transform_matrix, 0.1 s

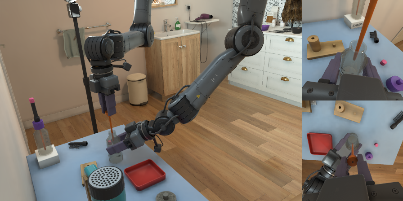R 481 -75 200, 0 1 -100, -8 -100 -1, 23. L 484 -77 61, 49 -76 -43, -84 -54 0, 50. Base. Camera 979 565 555, -69 -62 -39, -64 76 -8
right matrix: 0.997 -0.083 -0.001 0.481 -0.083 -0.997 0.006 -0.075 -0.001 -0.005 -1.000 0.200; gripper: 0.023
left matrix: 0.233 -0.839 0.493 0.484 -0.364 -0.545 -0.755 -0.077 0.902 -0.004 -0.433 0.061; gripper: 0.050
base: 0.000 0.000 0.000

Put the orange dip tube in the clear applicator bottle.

right matrix: 0.996 -0.083 0.013 0.481 -0.083 -0.997 0.006 -0.075 0.012 -0.007 -1.000 0.164; gripper: 0.019
left matrix: 0.233 -0.839 0.493 0.484 -0.364 -0.545 -0.755 -0.077 0.902 -0.004 -0.432 0.062; gripper: 0.041
